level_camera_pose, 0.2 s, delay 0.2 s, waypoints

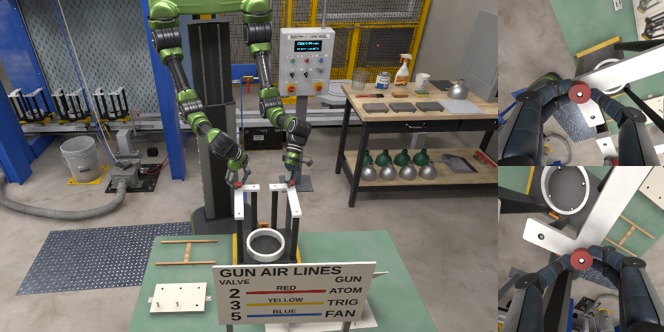R -59 878 1156, -1 100 0, -81 -1 -58, 24, tips 0 -22 145, 12 19 146, -12 20 146. L 166 878 1164, 1 100 1, -43 1 -90, 23, tips 0 20 145, 12 -20 146, -12 -20 146. Base. Camera 1221, -1 56 83, 100 2 0
R485719539499600500419499442024t500500500i500500500m500500500 L541719541501600501457501410023t500500500i500500500m500500500 B500500500

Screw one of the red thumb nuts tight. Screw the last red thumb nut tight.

R485719539499600501410499543009t500516494i500491497m500489497 L541719541500600500400500492008t500486495i500510496m500509497
